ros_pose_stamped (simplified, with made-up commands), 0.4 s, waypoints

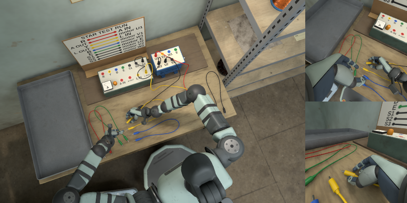R 485 75 830, -15 69 -71, 97 23 1, 10, tips 14 24 104, 13 56 105, 5 36 62, -8 34 56. L 427 150 1011, -7 -75 -65, -56 -51 65, 18, tips 12 -18 104, 13 -61 105, 6 -36 62, -8 -34 55. Base. Camera 206 81 2268, 20 -13 -97, -54 -84 0
right_pose: {position: {x: 0.4852, y: 0.0754, z: 0.8305}, orientation: {x: -0.574, y: -0.724, z: -0.241, w: 0.296}}
right_gripper: {position: 0.0096}
right_thumb: {thumb_x: 0.0141, thumb_y: 0.0238, thumb_z: 0.1041}
right_index: {index_x: 0.0132, index_y: 0.0560, index_z: 0.1050}
right_middle: {middle_x: 0.0054, middle_y: 0.0361, middle_z: 0.0622}
right_ring: {ring_x: -0.0082, ring_y: 0.0339, ring_z: 0.0559}
left_pose: {position: {x: 0.4274, y: 0.1501, z: 1.0106}, orientation: {x: 0.864, y: -0.283, z: 0.093, w: 0.405}}
left_gripper: {position: 0.0177}
left_thumb: {thumb_x: 0.0123, thumb_y: -0.0181, thumb_z: 0.1042}
left_index: {index_x: 0.0126, index_y: -0.0608, index_z: 0.1049}
left_middle: {middle_x: 0.0056, middle_y: -0.0361, middle_z: 0.0621}
left_ring: {ring_x: -0.0084, ring_y: -0.0339, ring_z: 0.0552}
base: {forward: 0.0000, left: 0.0000, turn_left: 0.000}

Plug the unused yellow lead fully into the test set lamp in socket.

right_pose: {position: {x: 0.4848, y: 0.0755, z: 0.8287}, orientation: {x: -0.574, y: -0.725, z: -0.239, w: 0.296}}
right_gripper: {position: 0.0046}
right_thumb: {thumb_x: 0.0130, thumb_y: 0.0274, thumb_z: 0.1044}
right_index: {index_x: 0.0131, index_y: 0.0516, index_z: 0.1053}
right_middle: {middle_x: 0.0046, middle_y: 0.0362, middle_z: 0.0625}
right_ring: {ring_x: -0.0082, ring_y: 0.0339, ring_z: 0.0560}
left_pose: {position: {x: 0.4279, y: 0.1501, z: 1.0101}, orientation: {x: 0.864, y: -0.283, z: 0.093, w: 0.406}}
left_thumb: {thumb_x: 0.0125, thumb_y: -0.0181, thumb_z: 0.1042}
left_index: {index_x: 0.0125, index_y: -0.0610, index_z: 0.1049}
left_middle: {middle_x: 0.0056, middle_y: -0.0361, middle_z: 0.0622}
left_ring: {ring_x: -0.0084, ring_y: -0.0335, ring_z: 0.0547}
base: {forward: 0.0000, left: 0.0000, turn_left: 0.001}
